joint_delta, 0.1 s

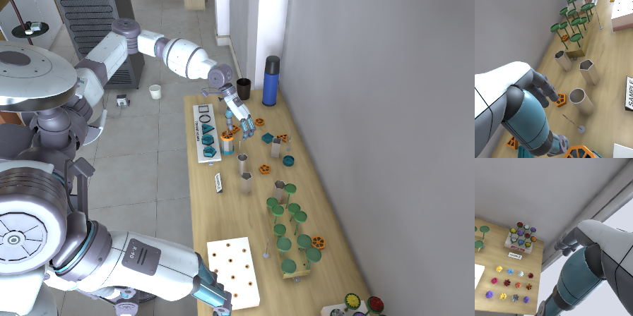R joints 127 90 -49 121 -87 113 -137, 406 -499 1447, 0 0 -100, 96 -27 0, 119, tips 21 -14 152, 30 130 154, 6 130 155. L joints 121 76 -111 112 100 -43 -19, 634 341 1014, 0 0 -100, -66 75 0, 67, tips 21 -14 153, 34 -102 155, 9 -102 154. Torso joints 499. Base. Camera 473 -688 1931, 10 68 -72, 99 -15 0

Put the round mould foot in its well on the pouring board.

R499501500500500499500500t500500500i500500500 L507438474460414541655501t500500500i500500500m500500500 B500500500
